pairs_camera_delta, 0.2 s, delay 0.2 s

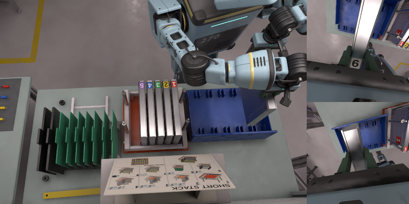R 438 -28 940, -1 36 93, -100 5 -3, 35. L 429 -193 1004, 0 36 93, -100 5 -2, 35. Base. Camera 2119, 1 -37 -93

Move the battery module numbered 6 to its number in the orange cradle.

R: position x=-37 y=+19 z=-19 rotation rx=+0.1 ry=-0.1 rz=-0.2 grip=-35 | L: position x=-37 y=+20 z=-18 rotation rx=-0.3 ry=+0.1 rz=+0.3 grip=-35 | base forward=+0 left=+0 turn_left=+0.0
